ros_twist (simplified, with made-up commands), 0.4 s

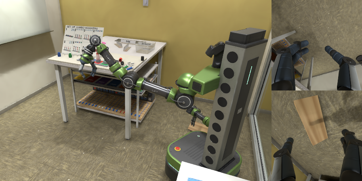R 375 -424 180, 4 -37 -93, 2 93 -37, 126, tips 0 -75 145, 12 74 146, -12 74 146. L 592 639 866, 0 0 -100, 2 100 0, 44, tips 0 31 145, 12 -30 146, -12 -30 146. Base. Camera -673 1224 1437, 70 -55 -45, -61 -79 2

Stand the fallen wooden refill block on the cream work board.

right_twist: {linear: {x: -0.023, y: -0.051, z: -0.053}, angular: {x: 0.00, y: 0.05, z: -0.09}}
right_gripper: {position: 0.126}
right_thumb: {thumb_x: 0.000, thumb_y: 0.000, thumb_z: 0.000}
right_index: {index_x: 0.000, index_y: 0.000, index_z: 0.000}
right_middle: {middle_x: 0.000, middle_y: 0.000, middle_z: 0.000}
left_twist: {linear: {x: 0.000, y: 0.000, z: 0.000}, angular: {x: 0.00, y: 0.00, z: 0.00}}
left_gripper: {position: 0.043}
left_thumb: {thumb_x: 0.000, thumb_y: 0.000, thumb_z: 0.000}
left_index: {index_x: 0.000, index_y: 0.000, index_z: 0.000}
left_middle: {middle_x: 0.000, middle_y: 0.000, middle_z: 0.000}
cmd_vel: {linear: {x: 0.000, y: 0.000}, angular: {z: 0.000}}
